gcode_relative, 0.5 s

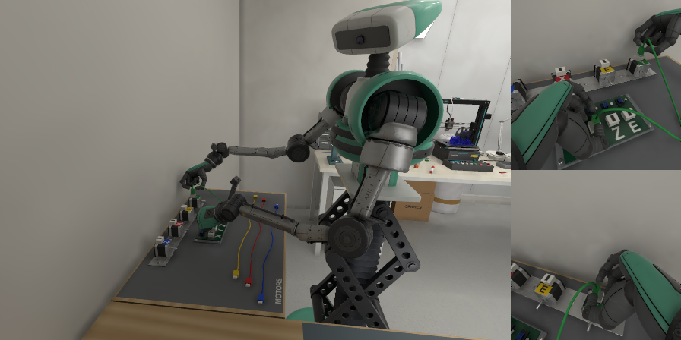R 626 -159 74, -1 62 -78, 100 4 1, 12, tips 19 28 106, 18 65 107, 6 44 65, -10 43 57, -22 41 51. L 495 17 36, -2 -62 -78, -100 6 -2, 12, tips 18 -28 107, 18 -66 108, 7 -43 69, -10 -42 59, -22 -40 54. Base. Camera 269 892 562, 9 -94 -34, -99 -10 2

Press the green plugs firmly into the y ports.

T1 G91 G1 X-0.1 Y0.2 Z8.2 A0.0 B0.0 C0.0 S10.3
T1 M100 (thumb) -1.2 0.9 0.0
T1 M100 (middle) 0.0 -0.8 5.8
T1 M100 (ring) 0.1 -1.4 4.8
T1 M100 (little) 0.7 -2.1 4.2
T2 G91 G1 X0.0 Y0.0 Z9.3 A0.0 B0.0 C0.0 S11.5
T2 M100 (index) 0.6 1.2 -0.4
T2 M100 (middle) 0.0 -0.2 2.4
T2 M100 (ring) -0.4 0.1 4.2
T2 M100 (little) -0.4 0.8 4.1
